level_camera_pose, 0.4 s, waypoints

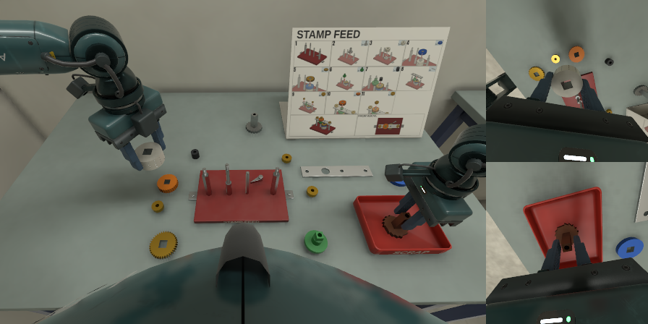R 345 457 231, 0 100 0, -1 0 100, 26. L -189 347 314, 0 100 0, 52 0 86, 53. Base. Head 0 50. Camera 510, 0 76 64, 100 0 0
R586614308500600500499500600026 L453587329500600500552500586053 B500500500 E500500

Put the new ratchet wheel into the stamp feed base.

R584604310499600500502500600026 L453587329500600500552500586043
